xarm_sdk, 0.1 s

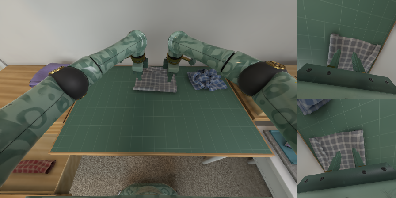R 660 -115 874, 17 0 -99, -98 6 -17, 35. L 672 47 873, 18 -2 -98, 98 -7 18, 35. Base. Head 0 52. Camera 177 0 1282, 62 0 -78, 0 -100 0
right.set_servo_cartesian([660.4, -115.1, 873.6, -170.1, 0.7, -93.6])
right.set_gripper_position(271)
left.set_servo_cartesian([671.7, 47.5, 872.9, 169.4, 0.1, 85.8])
left.set_gripper_position(268)
base.move(0.0, 0.0, 0.0)
head.move(0.1, 51.6)

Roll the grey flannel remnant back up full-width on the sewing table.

right.set_servo_cartesian([630.6, -114.4, 862.1, -176.6, 0.4, -93.6])
left.set_servo_cartesian([642.2, 47.4, 860.9, 176.5, 0.1, 86.4])
head.move(0.1, 51.7)
